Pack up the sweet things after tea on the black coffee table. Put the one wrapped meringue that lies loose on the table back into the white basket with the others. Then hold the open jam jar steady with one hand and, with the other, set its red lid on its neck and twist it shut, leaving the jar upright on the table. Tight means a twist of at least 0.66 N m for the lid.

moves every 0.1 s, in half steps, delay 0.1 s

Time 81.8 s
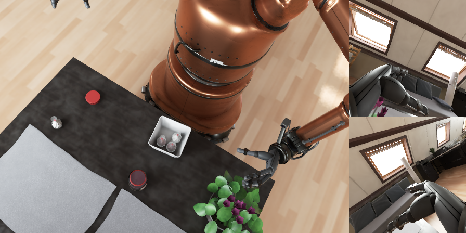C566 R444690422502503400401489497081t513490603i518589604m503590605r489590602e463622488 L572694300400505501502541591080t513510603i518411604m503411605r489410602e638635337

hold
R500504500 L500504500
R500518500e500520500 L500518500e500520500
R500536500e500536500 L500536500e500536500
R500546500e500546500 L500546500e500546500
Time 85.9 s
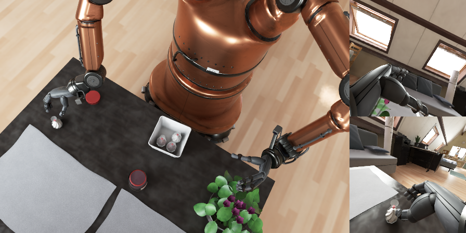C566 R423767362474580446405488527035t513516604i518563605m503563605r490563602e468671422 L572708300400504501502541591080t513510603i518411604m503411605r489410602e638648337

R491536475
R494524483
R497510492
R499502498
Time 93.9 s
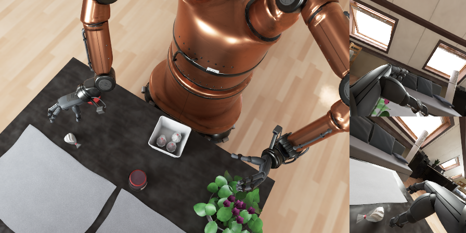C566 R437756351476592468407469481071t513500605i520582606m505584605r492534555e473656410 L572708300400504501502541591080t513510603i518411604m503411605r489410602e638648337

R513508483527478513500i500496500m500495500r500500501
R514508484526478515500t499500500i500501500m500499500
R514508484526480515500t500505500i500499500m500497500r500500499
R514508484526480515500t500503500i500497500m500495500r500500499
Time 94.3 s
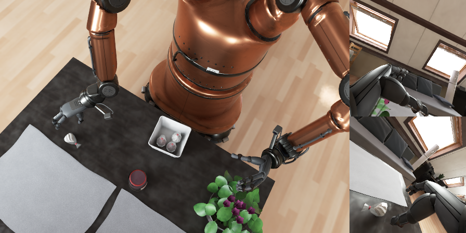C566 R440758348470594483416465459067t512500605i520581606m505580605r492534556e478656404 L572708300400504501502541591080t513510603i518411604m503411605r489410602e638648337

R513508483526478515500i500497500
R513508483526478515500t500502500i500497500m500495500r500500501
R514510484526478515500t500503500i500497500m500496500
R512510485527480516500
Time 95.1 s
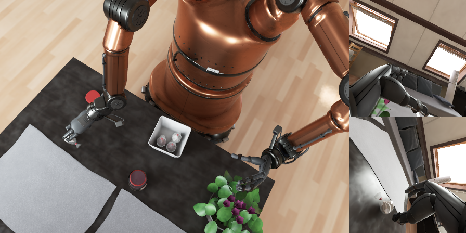C566 R444763342450587507443474422053t513507605i520573606m505572605r492534556e491661394 L572708300400504501502541591080t513510603i518411604m503411605r489410602e638648337

R503522493519484512500t500501500i499500500m500498500
R501526497513490506500t500506500i499496500m500497500r500500499
R499518498507494503500t500512499i499494500m500494499r500500497
R500506500t500499500i500501500m500501500r500500501
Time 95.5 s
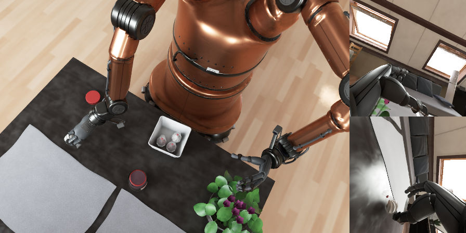C566 R444768341444582511452480414045t513512605i519570606m505568605r492534554e494667393 L572708300400504501502541591080t513510603i518411604m503411605r489410602e638648337

Ri501501500
Rt500493500
R500500500
R494508502
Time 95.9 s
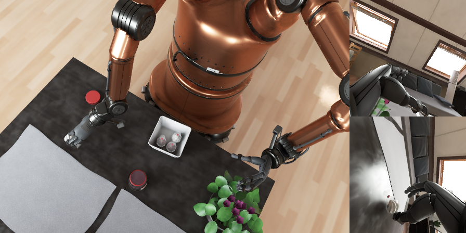C566 R444768341444582511452479414052t513507605i520572606m505571605r492534556e494667393 L572708300400504501502541591080t513510603i518411604m503411605r489410602e638648337

R485520502
R478532502
R472540504
R476536503
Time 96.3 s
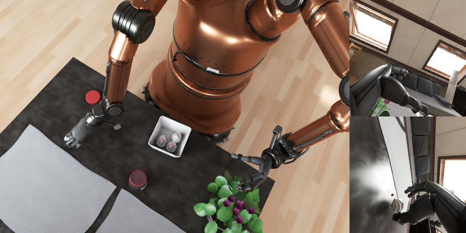C566 R440775342445582511452480414052t513507605i520572606m505571605r492534556e494676396 L572708300400504501502541591080t513510603i518411604m503411605r489410602e638648337

R482526505
R489514502
hold
hold
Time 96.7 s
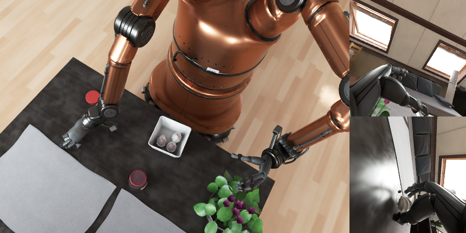C566 R437779342445582511452480414052t513507605i520572606m505571605r492534556e494682398 L572708300400504501502541591080t513510603i518411604m503411605r489410602e638648337

Rt500502500i500499500m500498500
R500498500500502500500t500505500i500496500m500495500
hold
Rt500505500i500496500m500495500
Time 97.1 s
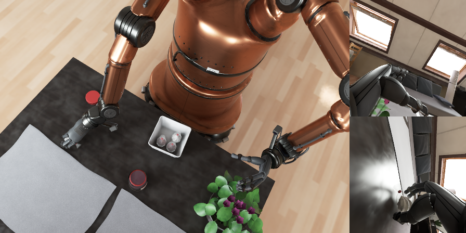C566 R437779342445582512452480415044t513511605i520568606m505567605r492534556e494682398 L572708300400504501502541591080t513510603i518411604m503411605r489410602e638648337

Rt500504500i500495500m500495500
Rt500504500i500494500m500495500
Rt500504500i500494500m500495500
Rt500504500i500493500m500495500
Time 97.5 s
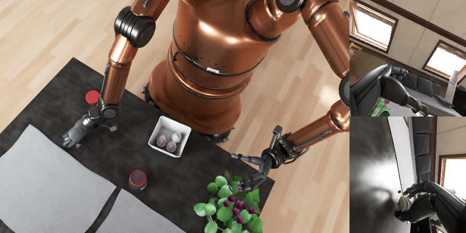C566 R437779342445582512452480415035t513514605i520562606m505562606r492534556e495682398 L572708300400504501502541591080t513510603i518411604m503411605r489410602e638648337

Rt500499500i500493500m501500500
Rt500502499i499498499m500499499
R500500500t500508499i499498499m500497499r500500499
Rt501510499m500496499r500500497
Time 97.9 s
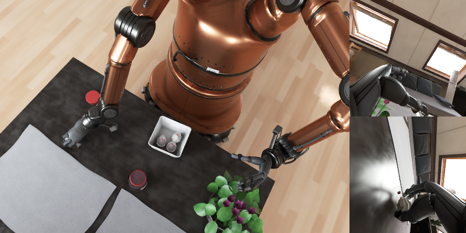C566 R437779342445582512452480415033t513515604i520560605m505561605r492534555e495682398 L572708300400504501502541591080t513510603i518411604m503411605r489410602e638648337

Rt501508499m500497499
Ri500496499m500496499
Rr500500498
Rr500500498
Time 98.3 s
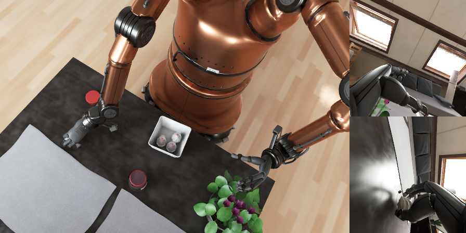C566 R437779342445582512452480415032t513515604i520560605m505560605r492534553e495682398 L572708300400504501502541591080t513510603i518411604m503411605r489410602e638648337

Rt500507499r500500498
Rr500500498
R502490499t500508499r500500498
R504476500r500501498
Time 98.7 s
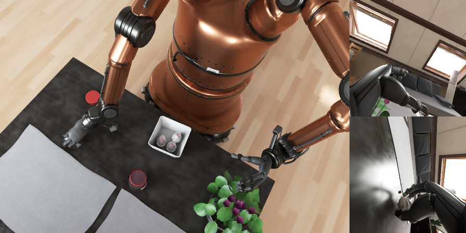C566 R437778342445582512452480415032t513515604i520560605m505560605r492534550e494681398 L572708300400504501502541591080t513510603i518411604m503411605r489410602e638648337

R507460500
R508448502
R518436503496504500500m500496499r500501499e484424486
R531426504491512496500t500509499
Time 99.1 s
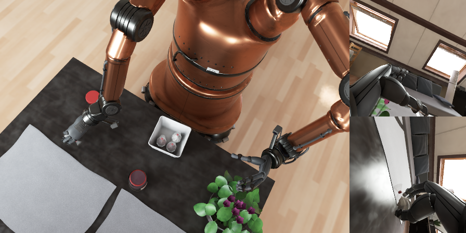C566 R441765342445583511450477417032t513515604i520560605m505560605r492536548e492667394 L572708300400504501502541591080t513510603i518411604m503411605r489410602e638648337

R552430507487518494500
R573444511485522495500r500500499
R587464511485522495500
R595482511487522494500m500495499
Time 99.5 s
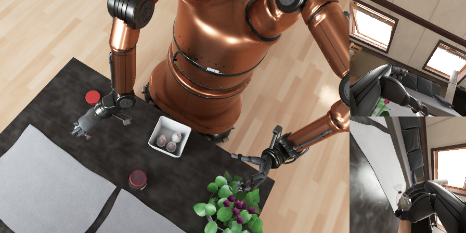C566 R455755344450586510438472427032t513515605i520560605m505560605r492536547e494652391 L572708300400504501502541591080t513510603i518411604m503411605r489410602e638648337

R597494512487522494500
R599498511485522495500
R599500511485522495500
R598500514485522495500
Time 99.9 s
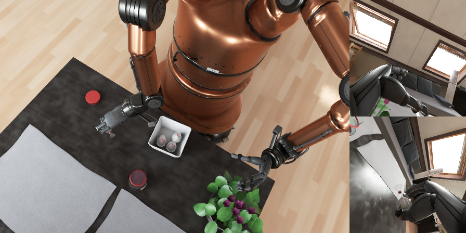C566 R480754347455589507424467444032t513515605i520560605m505560605r492536547e502651386 L572708300400504501502541591080t513510603i518411604m503411605r489410602e638648337

R598500514485522495500
R597498512485522495500
R598500514487522494500e536522486
R599500511485522495500
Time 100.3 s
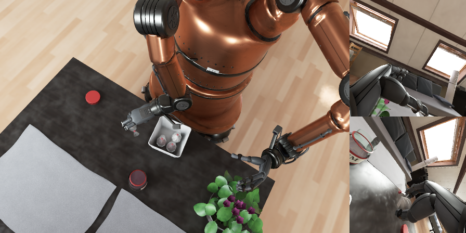C566 R499754350460591505416465459032t513515605i520560605m505560605r492536547e511654383 L572708300400504501502541591080t513510603i518411604m503411605r489410602e638648337

R595504511485520495500
R589508510487518494500
R577512510491514496500
R565514509494508499500
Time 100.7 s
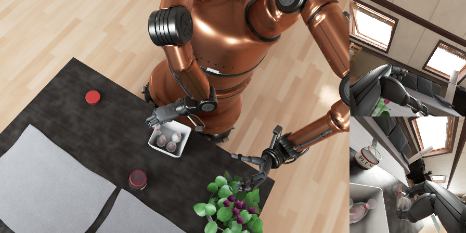C566 R519756352463593501410464475032t513515605i520560605m505560605r492536547e521660380 L572708300400504501502541591080t513510603i518411604m503411605r489410602e638648337

R549516507
R533514503
R518508503
R508504502
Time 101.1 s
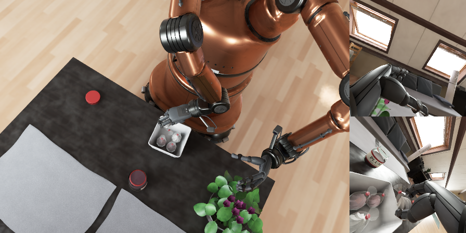C566 R527759353463593501410464476032t513515605i520560605m505560605r492536547e527664380 L572708300400504501502541591080t513510603i518411604m503411605r489410602e638648337

R502500499499500498500
Rt501509498
hold
hold
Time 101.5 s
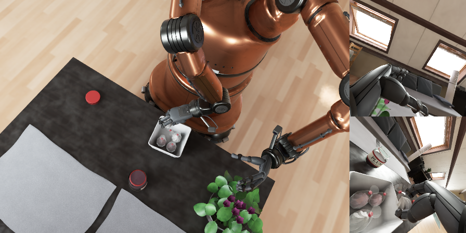C566 R527759353464593500409465476032t513515604i520560605m505560605r492536547e527664380 L572708300400504501502541591080t513510603i518411604m503411605r489410602e638648337

R500510500500498500500
R503522501500496500500
R504530500501494497500
R503536498501492497500
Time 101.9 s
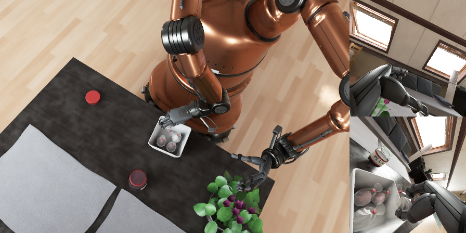C566 R528764353465594500410466473032t513515604i520560605m505560605r492536547e528667380 L572708300400504501502541591080t513510603i518411604m503411605r489410602e638648337

R500544500
R501546502
R500540500
R500534500
